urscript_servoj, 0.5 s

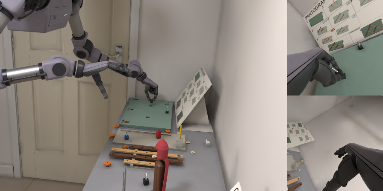R joints -35 30 140 -161 20 168, 351 -149 346, 70 8 -71, 60 48 64, 96, tips 15 -12 123, 26 105 124, 5 106 125, -16 106 122, -40 102 103. L joints -2 32 70 23 -33 19, 438 559 65, 4 0 -100, -93 -37 -4, 4, tips 15 -33 124, 22 -59 125, 5 -45 63, -12 -43 55, -28 -40 51. Torso joints 579. Base. Camera 565 -1290 690, -9 95 -31, 99 11 6
servoj([-0.6186, 0.5192, 2.4503, -2.8151, 0.3566, 2.9376]) # right
rq_move(0) # right
set_thumb([0.015, -0.012, 0.123]) # right
set_index([0.026, 0.105, 0.124]) # right
set_middle([0.005, 0.106, 0.125]) # right
set_ring([-0.016, 0.106, 0.122]) # right
set_little([-0.040, 0.102, 0.103]) # right
servoj([-0.0391, 0.5556, 1.2289, 0.3946, -0.5776, 0.3262]) # left
rq_move(244) # left
set_thumb([0.015, -0.033, 0.124]) # left
set_index([0.022, -0.059, 0.125]) # left
set_middle([0.005, -0.045, 0.063]) # left
set_ring([-0.012, -0.043, 0.055]) # left
set_little([-0.028, -0.040, 0.051]) # left
set_torso([0.579])
set_base([0.000, 0.000, 0.0000])

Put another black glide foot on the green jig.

servoj([-0.6172, 0.5174, 2.4489, -2.8107, 0.3566, 2.9323]) # right
servoj([0.0596, 0.5774, 1.1235, 0.6282, -0.6794, 0.0911]) # left
rq_move(255) # left
set_thumb([0.020, -0.053, 0.116]) # left
set_index([0.020, -0.038, 0.116]) # left
set_middle([0.005, -0.044, 0.063]) # left
set_little([-0.028, -0.041, 0.051]) # left
set_base([0.000, 0.000, -0.0001])
